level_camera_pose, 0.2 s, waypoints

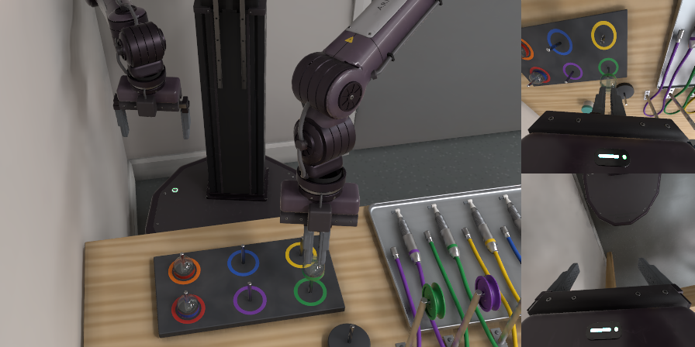R -205 906 941, 0 100 0, 100 0 -5, 110. L 84 830 590, -1 97 -25, 100 0 -6, 9. Camera 947, 0 74 67, 100 0 0
R449727485500600500600500495110 L521707398499597475600500494009

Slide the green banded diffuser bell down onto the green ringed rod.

L521708397499597474600500494007
